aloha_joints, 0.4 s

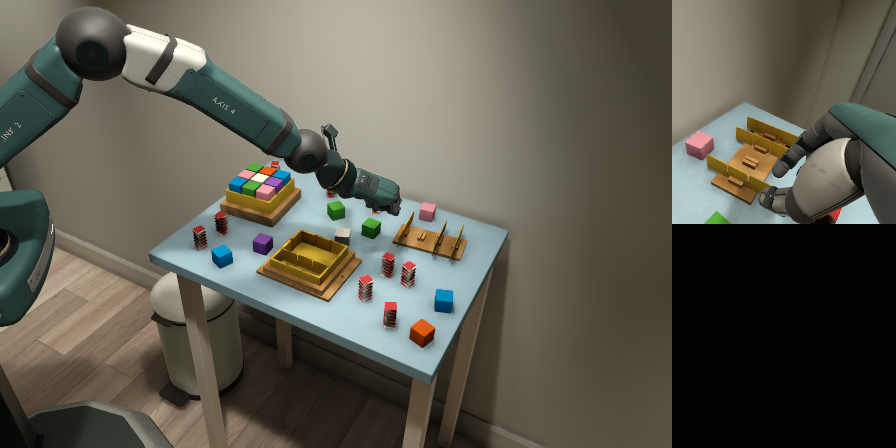R joints -1 44 87 1 45, 778 49 108, 30 43 -85, 84 -54 2, 5, tips 15 32 124, 16 61 125, 6 43 74. Torso joints 555. Base. Camera 460 -831 743, 20 78 -59, 97 -23 2
[-0.021, 0.761, 1.519, 0.023, 0.777, 0.06, 0.015, 0.032, 0.124, 0.016, 0.061, 0.125, 0.006, 0.043, 0.074, 0.555, 0.000, 0.000, 0.000]

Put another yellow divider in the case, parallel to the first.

[-0.047, 0.900, 1.337, -0.011, 1.054, 0.06, 0.016, 0.032, 0.124, 0.016, 0.061, 0.126, 0.006, 0.043, 0.074, 0.555, 0.000, 0.000, 0.000]
